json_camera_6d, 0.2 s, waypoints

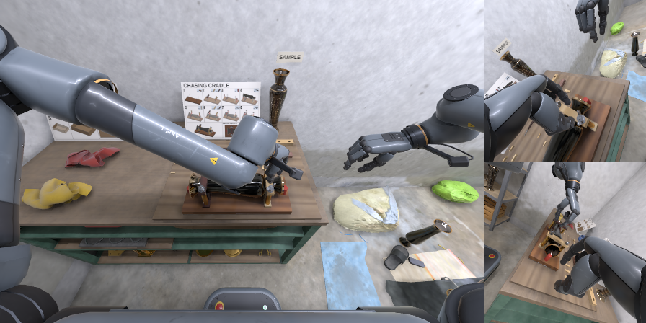R 352 15 506, -24 62 74, -95 -29 -6, 20, tips 17 21 124, 26 72 125, 6 44 75, -13 41 66. L 94 39 482, 1 69 72, -55 61 -57, 13, tips 17 -26 123, 25 -67 125, 6 -44 75, -13 -40 67. Base. Head 0 47. Camera 602, 0 -68 -73
{"right": {"position": [0.352, 0.015, 0.506], "rotation": [-0.182, 0.724, -0.665, -0.954, -0.294, -0.059], "gripper": 0.020, "thumb": [0.017, 0.021, 0.124], "index": [0.026, 0.072, 0.125], "middle": [0.006, 0.044, 0.075], "ring": [-0.013, 0.041, 0.066]}, "left": {"position": [0.094, 0.039, 0.482], "rotation": [0.834, 0.390, -0.391, -0.552, 0.607, -0.571], "gripper": 0.013, "thumb": [0.017, -0.026, 0.123], "index": [0.025, -0.067, 0.125], "middle": [0.006, -0.044, 0.075], "ring": [-0.013, -0.040, 0.067]}, "base": [0.000, 0.000, 0.000], "head": [0.001, 0.821]}

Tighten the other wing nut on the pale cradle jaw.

{"right": {"position": [0.352, 0.015, 0.506], "rotation": [-0.182, 0.724, -0.665, -0.954, -0.295, -0.059], "gripper": 0.020, "thumb": [0.017, 0.021, 0.124], "index": [0.026, 0.072, 0.125], "middle": [0.006, 0.044, 0.074], "ring": [-0.013, 0.041, 0.066]}, "left": {"position": [0.092, 0.037, 0.481], "rotation": [0.961, 0.197, -0.194, -0.276, 0.702, -0.656], "gripper": 0.013, "thumb": [0.017, -0.026, 0.123], "index": [0.025, -0.067, 0.125], "middle": [0.006, -0.044, 0.075], "ring": [-0.013, -0.040, 0.067]}, "base": [0.000, 0.000, 0.000], "head": [0.002, 0.821]}
